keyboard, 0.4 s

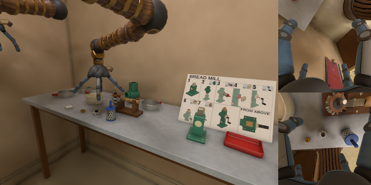R -241 233 818, 0 100 0, 20 0 -98, 162, tips 0 -92 179, 146 0 158, 0 89 179, -146 0 157. L -891 -24 876, 0 100 0, 82 0 -58, 195, tips 0 110 179, 110 0 179, 0 -110 179, -110 0 179. Camera 365, 1 26 97, 100 -3 0

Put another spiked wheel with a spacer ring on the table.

R> d15 r10 w13 e2 x26 thumb 0 10 0 middle 0 -13 0
